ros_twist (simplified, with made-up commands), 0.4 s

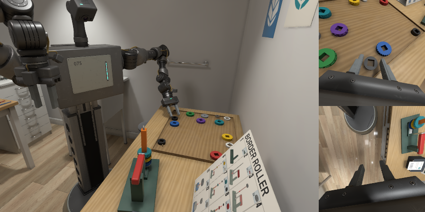R 359 -260 1153, 0 0 -100, 74 67 0, 45. L 302 442 864, 70 -22 -68, -30 -95 0, 48. Camera 992 -359 1377, -66 63 -40, 69 73 1

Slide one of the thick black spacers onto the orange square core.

right_twist: {linear: {x: 0.000, y: 0.000, z: 0.000}, angular: {x: 0.00, y: 0.00, z: 0.00}}
right_gripper: {position: 0.045}
left_twist: {linear: {x: 0.001, y: 0.000, z: -0.034}, angular: {x: 0.00, y: 0.00, z: 0.00}}
left_gripper: {position: 0.048}
